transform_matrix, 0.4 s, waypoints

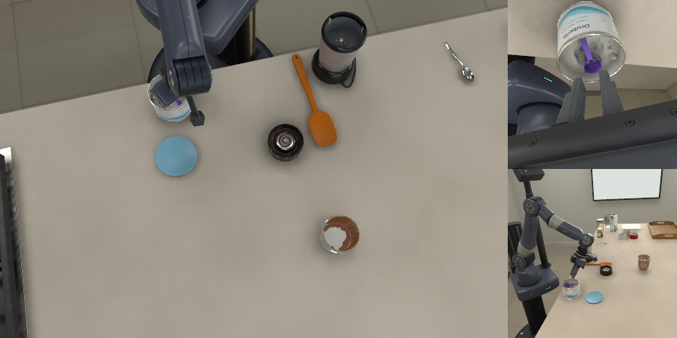R 362 196 1031, -12 -47 -88, 97 -26 1, 20. Camera 651 597 1943, -23 -14 -96, -53 85 0
matrix: 0.227 0.967 -0.118 0.362 0.847 -0.255 -0.465 0.196 -0.480 0.006 -0.877 1.031; gripper: 0.020

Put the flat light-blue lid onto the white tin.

matrix: 0.245 0.967 -0.076 0.405 0.916 -0.256 -0.308 0.222 -0.317 0.006 -0.948 1.011; gripper: 0.070
